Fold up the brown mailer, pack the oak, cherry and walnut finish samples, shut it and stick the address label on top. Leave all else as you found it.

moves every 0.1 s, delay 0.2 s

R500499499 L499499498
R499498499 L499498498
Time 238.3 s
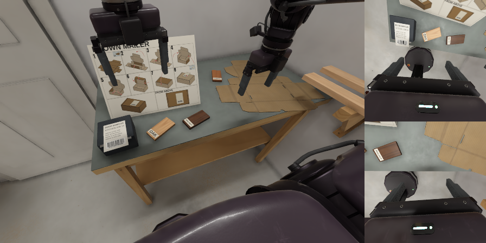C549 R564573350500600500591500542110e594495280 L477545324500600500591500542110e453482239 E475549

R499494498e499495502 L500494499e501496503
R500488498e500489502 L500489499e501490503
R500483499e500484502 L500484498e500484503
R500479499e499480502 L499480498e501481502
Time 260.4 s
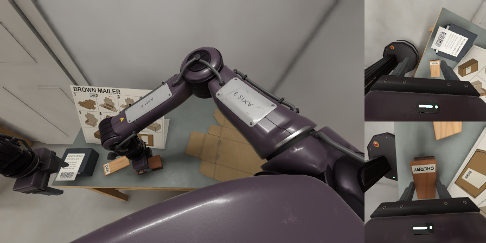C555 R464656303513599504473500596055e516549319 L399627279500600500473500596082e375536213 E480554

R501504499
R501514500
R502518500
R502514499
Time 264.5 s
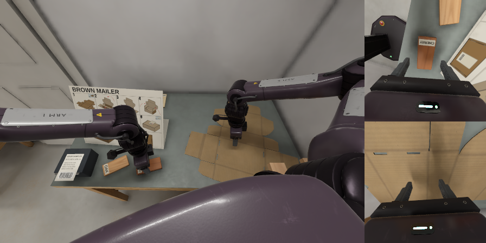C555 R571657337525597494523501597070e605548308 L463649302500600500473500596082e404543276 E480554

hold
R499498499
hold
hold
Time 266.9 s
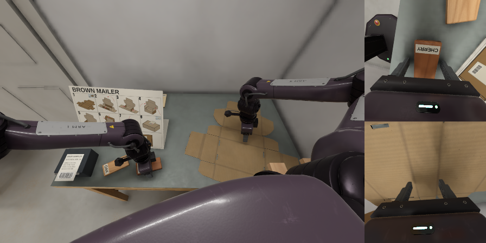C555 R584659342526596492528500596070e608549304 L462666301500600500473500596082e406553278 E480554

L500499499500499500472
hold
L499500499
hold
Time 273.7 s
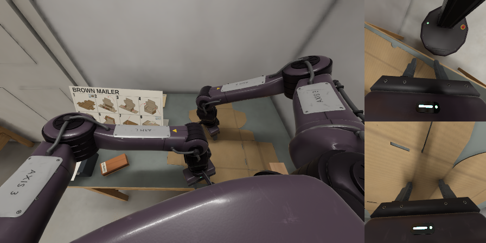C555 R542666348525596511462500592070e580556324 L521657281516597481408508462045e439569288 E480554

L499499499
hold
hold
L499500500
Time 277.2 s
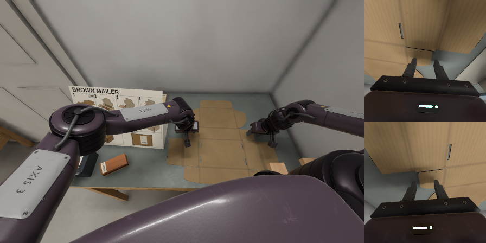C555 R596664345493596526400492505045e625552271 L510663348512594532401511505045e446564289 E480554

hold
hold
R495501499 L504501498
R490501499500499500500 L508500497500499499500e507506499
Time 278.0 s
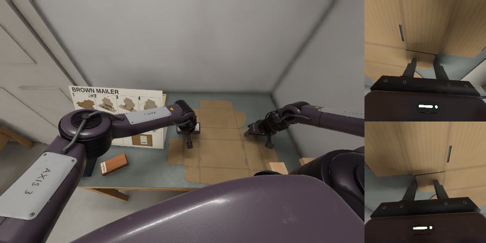C555 R593666345493597525400492504046e624552275 L512666348511594533401510503045e447568288 E480554

R484500516501490503500 L492501487499491500500
R483500517502490503500 L492501486498491500500
R482500516501489502500 L493501484497490499500
R482500515500488501500 L493501483498490499500
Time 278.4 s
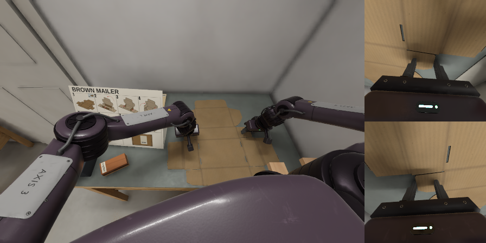C555 R590666350491597523401493493046e622552281 L508666344507594532401510492045e444569288 E480554

R480500515501488502500 L493501483498490499500
R480500515501489503500 L494501484497490499500
R481500512501490503500 L496501484497491499500
R483500509501491502500 L497501485498492499500
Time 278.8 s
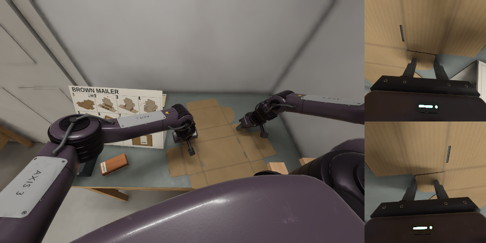C555 R584666357488597522403493477046e619552288 L505666338502595530403509477045e441570287 E480554

R483500508500491502500 L497501487499492499500
R485500507500493502500 L498501489499494499500
R488500504501496503500 L500501493499497499500
hold
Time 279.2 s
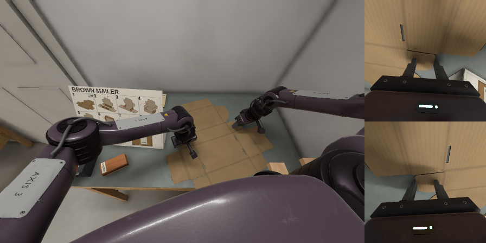C555 R580666361485597521406493466046e616553293 L503666333499596528407509465045e439572286 E480554

hold
R493501497500500502500 L505501501
R492501497 L507502505500501499500
R491501496499500502500 L508502506
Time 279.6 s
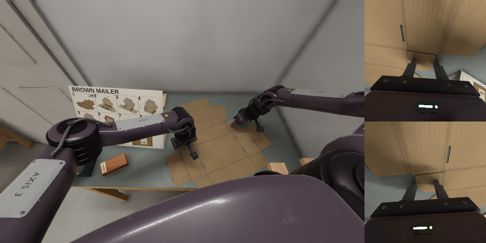C555 R578666362484597520408493462046e615553294 L502666331497596527408508462045e439572286 E480554

R490500496 L508500506501501498500
R490494496 L508494505
R489487495 L510487503
R487482494 L512482502
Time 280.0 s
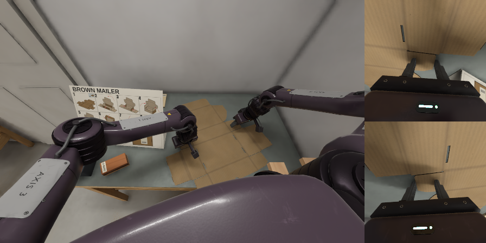C555 R578666363486597521407494464048e615553295 L503666333495597525407505463048e442572287 E480554

R486482493499499503507 L514480502502500496507
R483484493 L516482502
R485488493498499505500 L515486502502500494500
R497494498496499511500 L504492499504500488500
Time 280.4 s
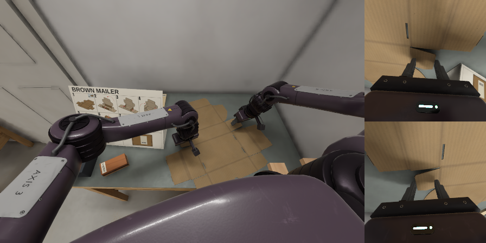C555 R577659362486597522407495464048e617552292 L503660333495596526407505463048e443569287 E480554

R510502503493499517500 L491500494506501482500
R513515504493500518500 L485515493507500481500
R509523503494500517500 L488524495507500483500
R500516498494500517500 L499516498507500483500
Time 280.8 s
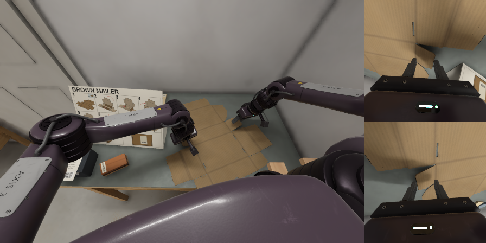C555 R577657363473595516409480464045e618552290 L503657333509595531409520464045e430570286 E480554

R492501495494500517500 L509501502507500483500
R489492493494500517500 L511493503507500482500
R490489495494500516500 L507489503506500484500
R490483497496500511500 L507484503505501489500
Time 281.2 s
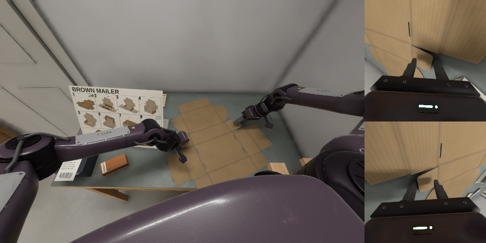C555 R579663363449586507418454467045e615554296 L503663332532586540418546467045e414577277 E480554

R492480497498500505500 L506481502503501495500e496494500
R496486496 L504486500501500498500e500493503
hold
L500499499
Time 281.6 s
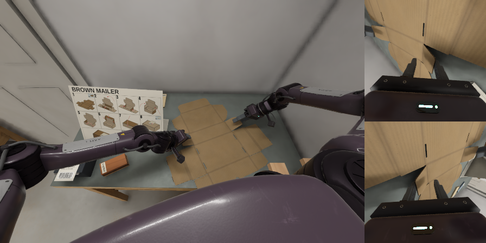C555 R575656361435576502427439471045e615554295 L506656333546577545426561471045e408577273 E480554

hold
hold
hold
hold
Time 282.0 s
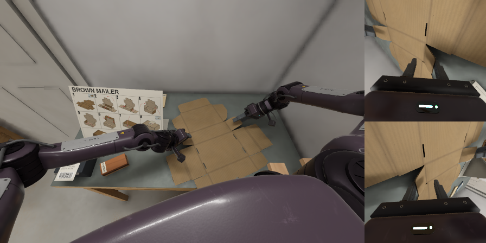C555 R575655361435576501427438471045e615554295 L506655333546576545427561471045e408576273 E480554

L500499499
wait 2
R492490496 L507490502
R484482493500500500485 L515482505500500500484
R478482491501499499500 L521482507
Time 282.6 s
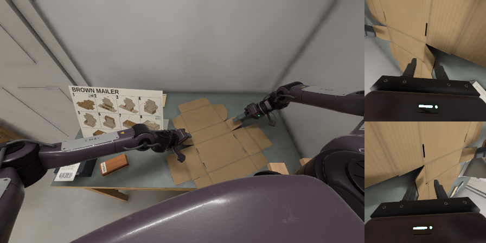C555 R574655361435576501427438471045e615554295 L507655333546577545427561471045e408576273 E480554

R474488489501499498500 L525488509500500502500
R471496487501500496500 L528496511499500504500
R470504488502500495500 L529505511498500505500
R473513489503500495500 L525513509497500506500
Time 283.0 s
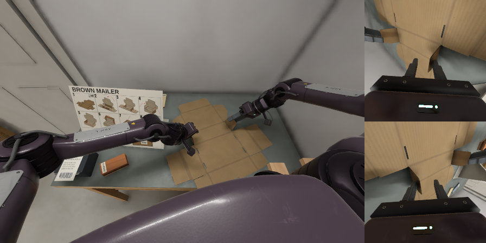C555 R564649357437578502425441470040e618553290 L517649338544578545425560471031e415575278 E480554

R478519490503500494500 L520518506498500506500
R484520492502500494500 L514520504498500505500
R489519494501500496500e492501513 L509519503498499505500
R494515496501500497500 L504515501
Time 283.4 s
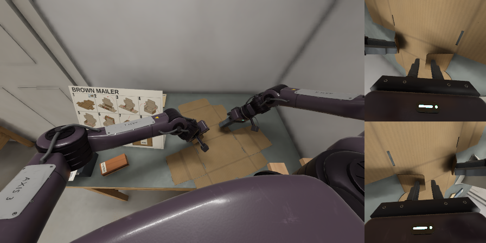C555 R553656353445583505420449468030e617553291 L527656342537583542420552469029e432576284 E480554

R497509498501500498500 L502510500500500502500
R498504498501500499500 L500504499
hold
hold
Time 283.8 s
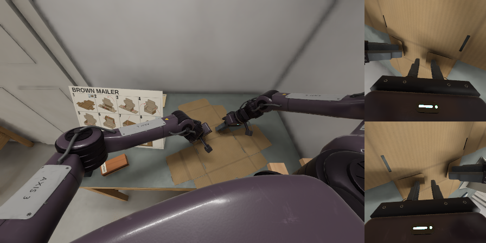C555 R551662352448585506418453467030e615554295 L530662343533585540418547467029e441578284 E480554

R510478503501500497500 L489478494499500503500
R523457506501500494515 L478457489497500505516
R533455505501500492500 L470455481495501506500e479474506
R541466499499498489500 L468467470492502508500
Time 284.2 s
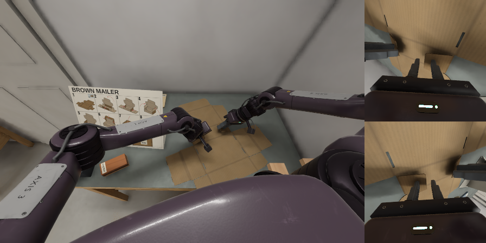C555 R554656353451587508417456467030e616553292 L526655341530587539417544467029e439577284 E480554

R549483486495496486500 L472484456487503507500
R553499472491495484500 L480499444482504506500
R547510461489496485500 L492510440481504505500e501501500
R539516453489497486500 L503516440483504503500e508500502
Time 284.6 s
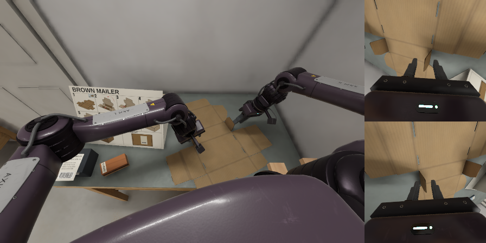C555 R574645350468595502411471465030e621551284 L514644326523594524412530464045e430568286 E480554

R533519449489497487500 L509520440484503502500e514497504
R530521447489497488500 L511522440484502502500e518503503
R529521448490498488500 L512522441484502502500e519514499
R527520452491498489500 L512520446485503502500
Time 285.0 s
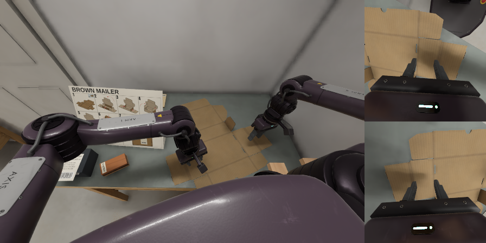C555 R591652330488598485408483464045e623551279 L516652300519598498409517463045e431568286 E480554

R516511470495499493500 L507512467491502501500
hold
R499499499
L499499500
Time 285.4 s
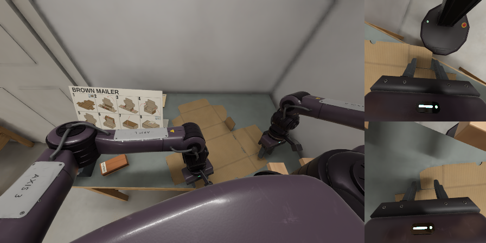C555 R600660314501597475407491463045e624551276 L520660282516597481407508463045e438575286 E480554

R500501499 L499501499
R499509498499500500500 L498510500
R497517498499501500500 L497518502500501500500
R497516498 L496516501
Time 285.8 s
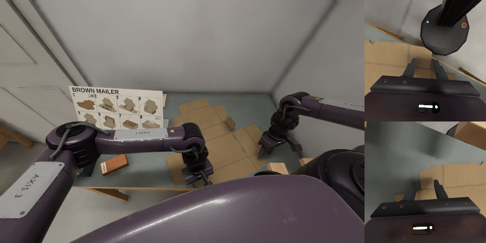C555 R600660314501597475407491463045e624551276 L520660282517597481407509463045e438575285 E480554

R497510499 L498510499
R489504495 L503505500
R481502491 L509502502
R483502492 L510502502
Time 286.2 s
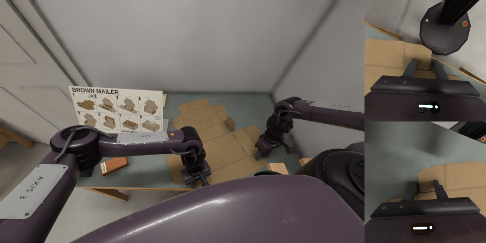C555 R599666314502597474407492464046e623552280 L519666283516597480407508464046e438577284 E480554

R490500495 L509500502
R490494495 L510494502
R490487495 L510487502502500496500
R488483495 L512482502502500496506
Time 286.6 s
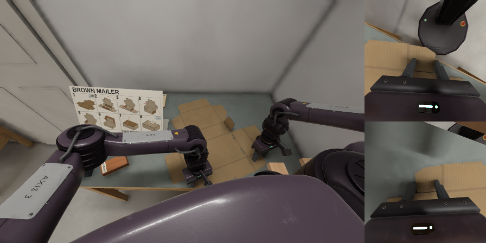C555 R595666312504597475407494465049e622552281 L520666283513597479407505464048e442577285 E480554

R486483494499499504507 L514481503
R484484493499499504500 L516482504
R486487494498499505500 L515485504502500494500
R498493498496499512500 L504491499504500488500
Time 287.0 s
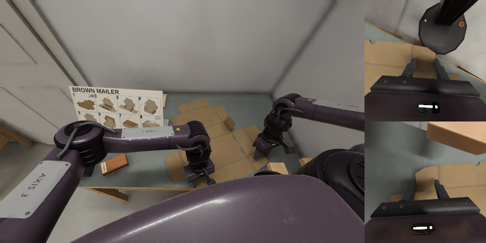C555 R594659312504597476407495465049e624551278 L521660284512597480407504464049e442575286 E480554

R510501503493499518500 L491499495506500481500
R514515505492500519500 L486514493507500480500
R509524503494500517500 L488524494507500482500
R500516498494500516500 L499517498506500483500
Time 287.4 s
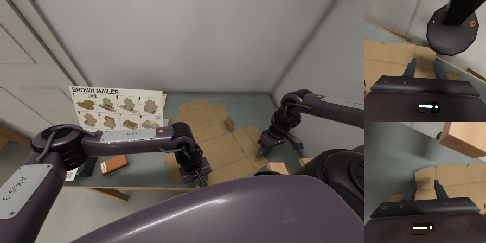C555 R596658313487594468409476465045e624551276 L519658283530594486409524465045e430575284 E480554

R492501495494500516500 L509502502506500483500
R489493494494500517500 L511493503507500483500
R491489496495501516500 L509489502506500484500
R491483497496501511500 L507482502504500489500
